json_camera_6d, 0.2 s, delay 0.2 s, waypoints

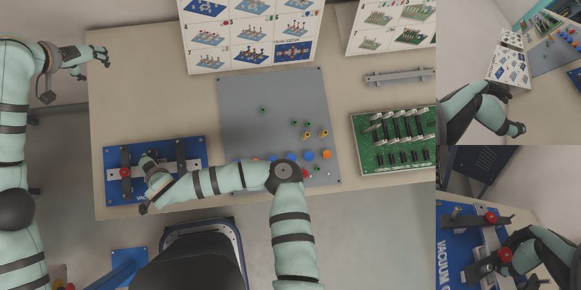R -196 73 986, 2 17 99, -60 -79 15, 30, tips 12 18 105, 20 61 106, 5 60 105. L -297 -180 789, 0 17 99, -79 61 -10, 50, tips 13 -8 105, 20 -71 106, 5 -71 106. Base. Camera 1042, 0 -17 -99
{"right": {"position": [-0.196, 0.073, 0.986], "rotation": [-0.803, 0.590, -0.084, -0.596, -0.790, 0.146], "gripper": 0.030, "thumb": [0.012, 0.018, 0.105], "index": [0.020, 0.061, 0.106], "middle": [0.005, 0.060, 0.105]}, "left": {"position": [-0.297, -0.180, 0.789], "rotation": [0.618, 0.775, -0.133, -0.786, 0.610, -0.098], "gripper": 0.050, "thumb": [0.013, -0.008, 0.105], "index": [0.020, -0.071, 0.106], "middle": [0.005, -0.071, 0.106]}, "base": [0.000, 0.000, 0.000]}

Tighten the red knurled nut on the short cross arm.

{"right": {"position": [-0.194, 0.071, 0.986], "rotation": [-0.071, 0.983, -0.169, -0.997, -0.068, 0.025], "gripper": 0.030, "thumb": [0.012, 0.017, 0.105], "index": [0.020, 0.061, 0.106], "middle": [0.005, 0.061, 0.105]}, "left": {"position": [-0.297, -0.181, 0.789], "rotation": [0.617, 0.776, -0.134, -0.787, 0.608, -0.104], "gripper": 0.050, "thumb": [0.013, -0.008, 0.105], "index": [0.020, -0.071, 0.105], "middle": [0.005, -0.071, 0.106]}, "base": [0.000, 0.000, 0.000]}
